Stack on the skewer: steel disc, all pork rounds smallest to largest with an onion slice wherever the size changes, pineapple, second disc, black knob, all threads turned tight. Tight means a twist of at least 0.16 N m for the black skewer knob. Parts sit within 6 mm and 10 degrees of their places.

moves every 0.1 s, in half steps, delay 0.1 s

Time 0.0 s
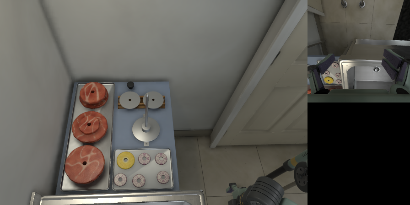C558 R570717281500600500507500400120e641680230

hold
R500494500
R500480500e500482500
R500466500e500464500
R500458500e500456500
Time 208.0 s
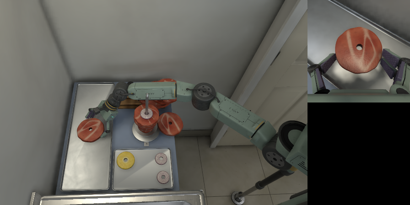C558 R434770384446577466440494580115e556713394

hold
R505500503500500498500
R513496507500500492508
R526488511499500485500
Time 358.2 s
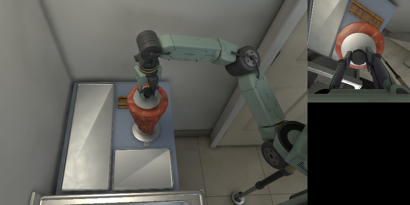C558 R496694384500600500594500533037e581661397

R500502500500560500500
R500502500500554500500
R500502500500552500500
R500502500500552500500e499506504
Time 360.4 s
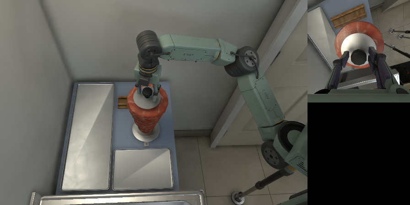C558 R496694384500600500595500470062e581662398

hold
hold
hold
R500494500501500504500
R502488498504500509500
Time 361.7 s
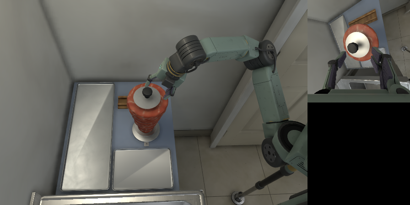C558 R509679378462591518587541474070e604664409

R565484470511500525500e562512518
R556488475508500520500
R538496483505500513500
R522498490503500507500
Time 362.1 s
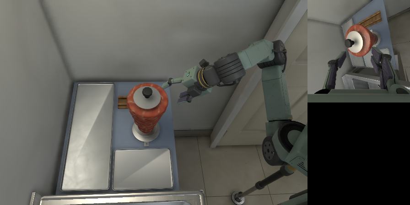C558 R522676372446580526577559478070e616666412

R509500494
hold
hold
hold
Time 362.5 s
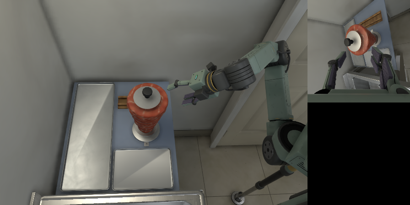C558 R524676371444579526576561479070e617666412

hold
hold
hold
hold
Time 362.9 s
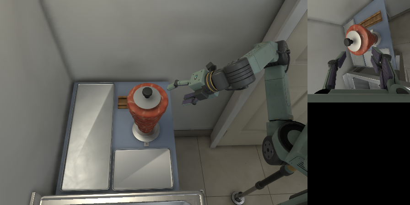C558 R524676371445579526576561479070e617666412

hold
hold
hold
hold
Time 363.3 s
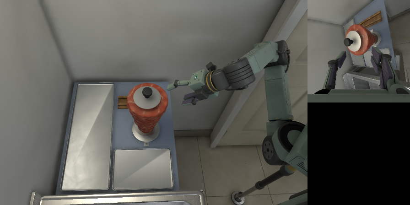C558 R524676371445579526576561479070e617666412

done
